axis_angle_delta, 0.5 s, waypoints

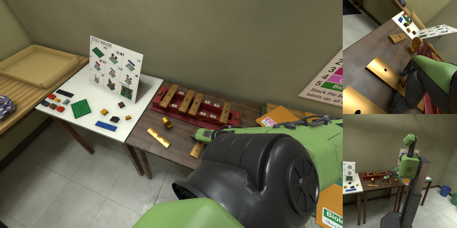R 251 -431 2, 7 -17 -98, 97 24 3, 31, tips 16 15 107, 16 79 108, 6 43 74, -10 40 66. Base. Head -46 53. Camera 102 -54 746, 42 -43 -80, -72 -70 0

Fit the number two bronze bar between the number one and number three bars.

position: 0.1 0.0 -1.0; rotation: 0.55 0.83 0.03 0.1; gripper: 3.2; thumb: 0.1 0.0 0.0; index: 0.0 0.0 0.0; middle: 0.0 0.0 -0.1; ring: 0.0 0.0 0.0
base: 0.0 0.0 0.0
head: 0.2 0.0
